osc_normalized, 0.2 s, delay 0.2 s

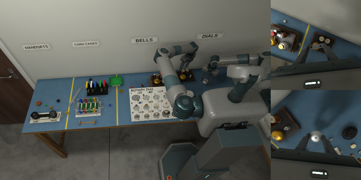R 575 -160 77, -1 0 -100, -65 -76 0, 57. L 698 25 151, 10 6 -99, 50 -87 0, 65. Base. Camera -422 523 1421, 58 -3 -81, -7 -100 -2

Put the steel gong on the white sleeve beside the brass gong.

[0.000, 0.000, 0.000, 0.000, 0.000, 0.000, 0.27, 0.071, -0.083, -0.069, 0.005, 0.015, -0.207, 0.14, 0.000, 0.000, 0.000]
